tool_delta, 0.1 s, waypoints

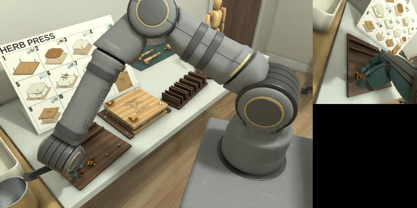R -230 555 427, 0 100 0, -20 0 98, 22, tips 13 22 104, 18 57 105, 3 57 105. Base. Camera 586, -2 61 79, 100 2 0

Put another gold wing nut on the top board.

R500500510500500501499t500500500i500501500m500500500 B500500500
